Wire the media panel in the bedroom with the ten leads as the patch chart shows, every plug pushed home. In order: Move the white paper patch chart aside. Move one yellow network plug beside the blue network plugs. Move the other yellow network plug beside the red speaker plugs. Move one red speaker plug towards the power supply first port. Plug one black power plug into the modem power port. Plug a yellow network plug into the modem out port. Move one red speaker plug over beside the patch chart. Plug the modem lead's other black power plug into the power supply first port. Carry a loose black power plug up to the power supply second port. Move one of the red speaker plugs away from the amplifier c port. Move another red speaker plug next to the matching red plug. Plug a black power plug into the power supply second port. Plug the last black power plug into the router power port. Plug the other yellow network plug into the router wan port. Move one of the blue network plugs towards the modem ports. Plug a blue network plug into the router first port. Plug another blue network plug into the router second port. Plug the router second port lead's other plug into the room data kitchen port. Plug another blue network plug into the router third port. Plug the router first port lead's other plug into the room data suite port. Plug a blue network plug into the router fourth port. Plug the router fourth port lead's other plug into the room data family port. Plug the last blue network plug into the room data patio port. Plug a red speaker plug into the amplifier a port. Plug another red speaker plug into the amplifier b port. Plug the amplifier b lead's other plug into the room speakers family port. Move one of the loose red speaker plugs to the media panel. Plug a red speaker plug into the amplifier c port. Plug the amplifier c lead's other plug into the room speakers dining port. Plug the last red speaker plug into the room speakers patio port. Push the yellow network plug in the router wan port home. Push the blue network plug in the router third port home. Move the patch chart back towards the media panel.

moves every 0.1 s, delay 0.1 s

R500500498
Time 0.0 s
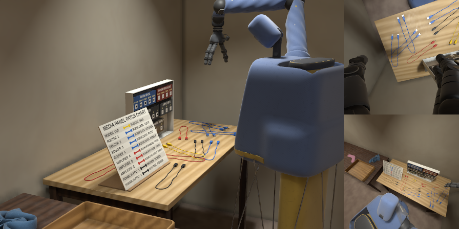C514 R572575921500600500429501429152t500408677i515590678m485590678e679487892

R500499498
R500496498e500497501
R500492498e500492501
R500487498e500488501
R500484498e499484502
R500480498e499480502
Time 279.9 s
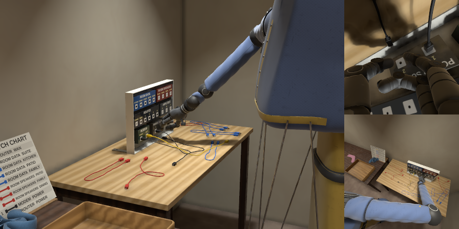C514 R489669873435566537428462442000t500471670i515512678m485475619e622533834

hold
Ri500483490
Ri500480489
Ri500482489
Ri500488490
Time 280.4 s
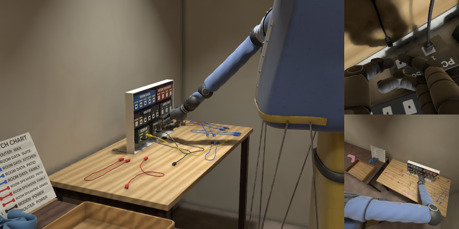C514 R489669873435566538428462442000t500471670i515495668m485475619e622533834

Ri500493491
Ri500494492
Ri500496492
Ri500496492
hold
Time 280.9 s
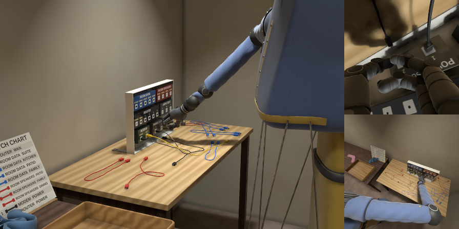C514 R489669873435566538428462442000t500471670i515486656m485475619e622533834

hold
hold
hold
Rt500501499
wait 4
Ri500512512
Ri500516513
Ri500515512
Ri500511509
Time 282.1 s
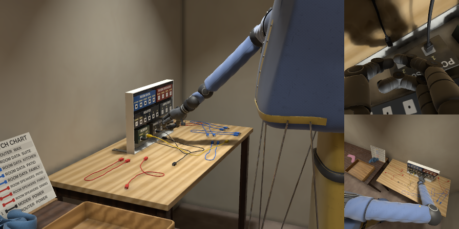C514 R489669873435566538428462442000t500473669i515495662m485475619e622533834

Ri500508508
Ri500507507
Rt500499501i500507506
Ri500507506
Ri500506505
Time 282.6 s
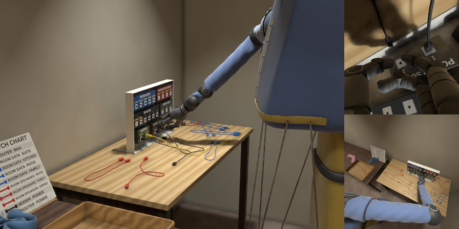C514 R489669873435566538428462442000t500472670i515509675m485475619e622533834

hold
hold
R507500496
R512501494499500500500
R512507496494499498500
R508514501489498496500
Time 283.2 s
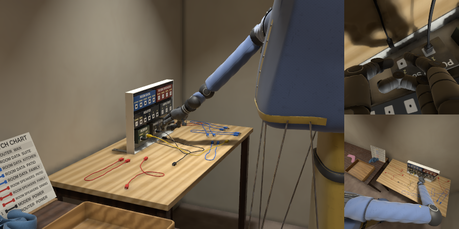C514 R492670872435567536428462443000t500471670i515513678m485475619e623531834

R502516505488498496500
R498515506489498496500
R497511504491498496500
R498506503494499497500
hold
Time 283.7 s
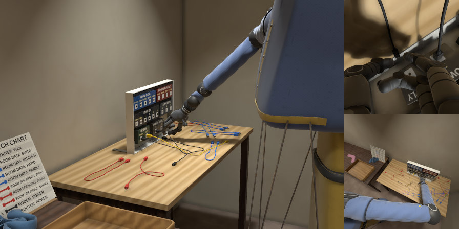C514 R492677874439577521427456448000t500471670i515513678m485475619e621536834

hold
hold
hold
hold
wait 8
R498503501
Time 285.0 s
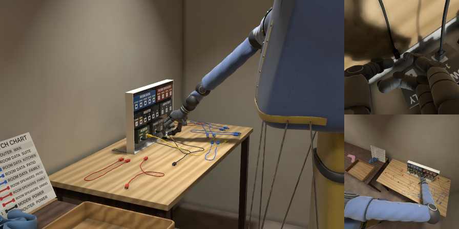C514 R492678875440577520426456448000t500471670i515513678m485475619e620536834

R495507502
R495511502e491515498
R496510502
R498508500
R501506499
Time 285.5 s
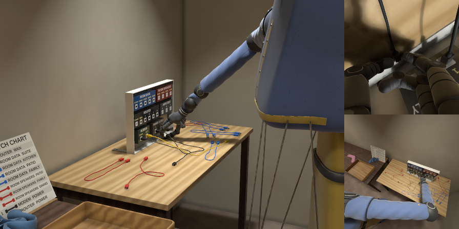C514 R490682876440577520426456448000t500472670i515513678m485475619e618541833

R502503499t500500499
Rt500501496
Rt500499496
Rt500498496
Rt500499495
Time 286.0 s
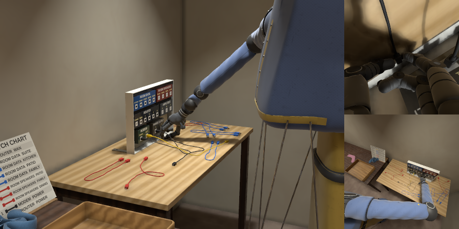C514 R490683876440577520426456448000t500474665i515513678m485475619e618541833

R501500499t500501496
Rt500502500
Rt500500505
Rt500499506
Rt500498505
Rt500499504
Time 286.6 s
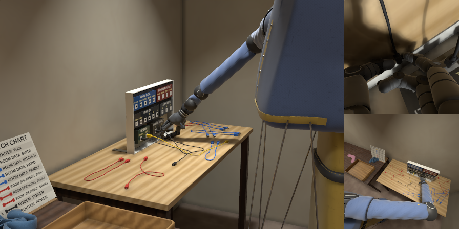C514 R490683876440577520426456448000t500474666i515513678m485475619e618541833

Ri500487492
Rt500498503i500480489
Rt500497500i500481489
Rt500497498i500479486
Rt500498496i500478485
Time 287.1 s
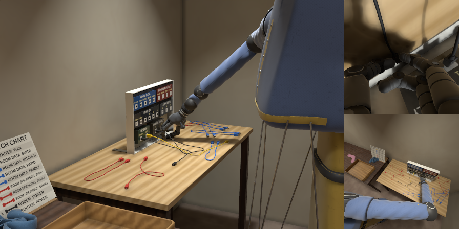C514 R490683876440578520426457448000t500474668i515502672m485475619e618541833

Rt500500496i500478485
Rt500505495i500479484
Rt500512495i500479484
Rt500516495i500479484
hold
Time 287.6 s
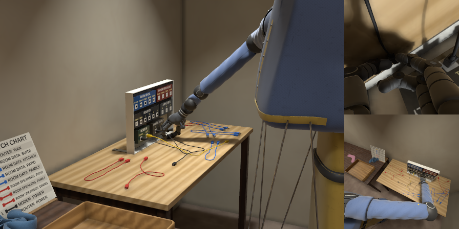C514 R490683876440577520426457448000t500469664i515496668m485475619e618541833

hold
hold
R506497496
R512492493
R515483490503499500500
R514476487506496499500
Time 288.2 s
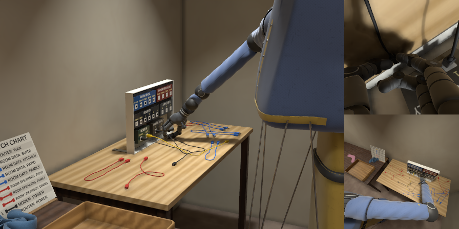C514 R492682875440577520426457448000t500470664i515497668m485475619e619539833

R511471488509494499500
R506472489510493498500
R498480494508494498500
R491488500505496499500
R490497502
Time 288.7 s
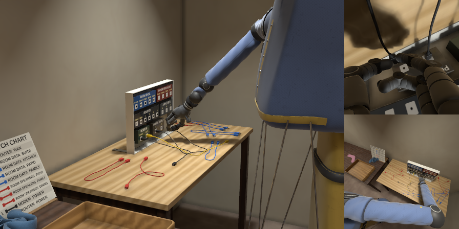C514 R496669870440576526431467436000t500470665i515497668m485475619e623525835

R492501502
R496501500
hold
hold
hold
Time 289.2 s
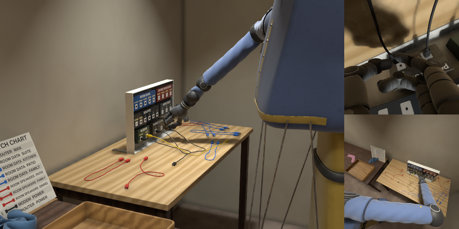C514 R492669871440576526431468435000t500470665i515497668m485475619e622528835

R499499500501499501500
R496499501
R495499502502499501500
R495499502
R497499501501499501500
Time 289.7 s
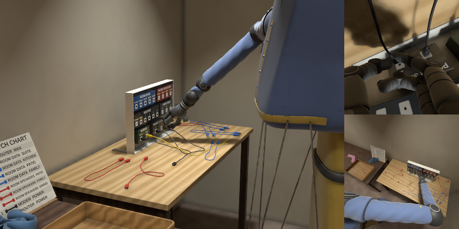C514 R491668872439575526433468433000t500470665i515497668m485475619e622529835

R498498500
R499499499501500501500
hold
hold
hold
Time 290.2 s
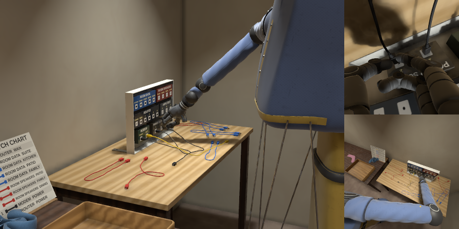C514 R489668873438573527433468432000t500470665i515497668m485475619e622530834

hold
R500500499500499500500
R499500500
R498500500
R497500500
R497500500
